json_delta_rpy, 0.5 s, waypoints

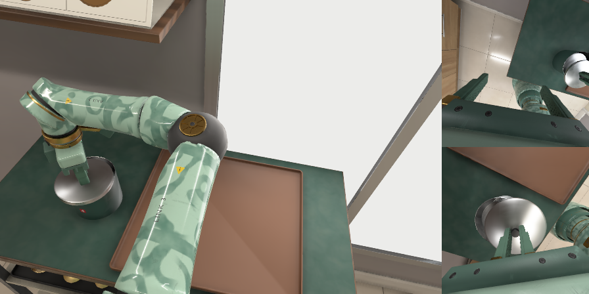R 483 -3 149, 0 -1 -100, -84 -54 1, 17. L 466 283 306, 0 0 -100, 0 -100 0, 110. Base. Camera 85 -332 712, 69 3 -72, 11 -99 6

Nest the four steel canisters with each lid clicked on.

{"right": {"position": {"x": 12.9, "y": 5.4, "z": -2.1}, "rotation": {"roll": 0.2, "pitch": -0.2, "yaw": 0.0}, "grip": 0.00}, "left": {"position": {"x": -0.2, "y": -0.6, "z": 0.2}}, "base": {"forward": 0.0, "left": 0.2, "turn_left": 0.0}}
